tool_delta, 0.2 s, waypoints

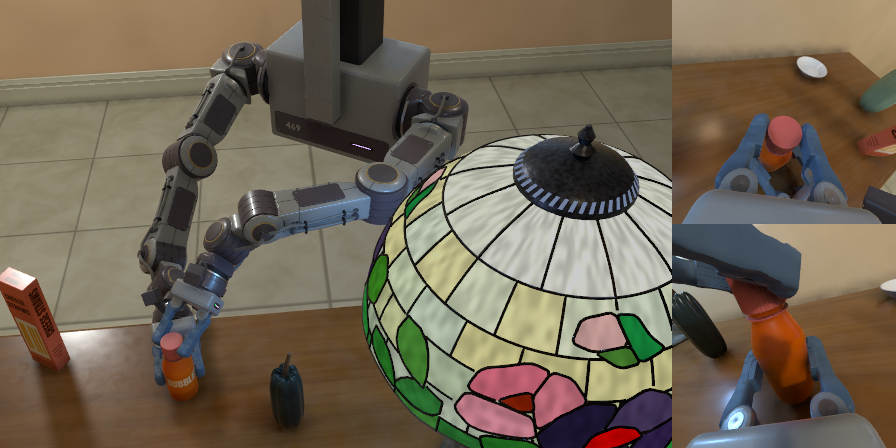R -260 936 690, 25 6 -97, -97 0 -25, 45. L -258 861 689, -44 45 -78, -87 0 49, 32. Base. Camera 983, -1 67 74, 100 1 0

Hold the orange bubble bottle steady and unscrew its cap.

R500501500500499500491 L500501500514500494492 B500500500
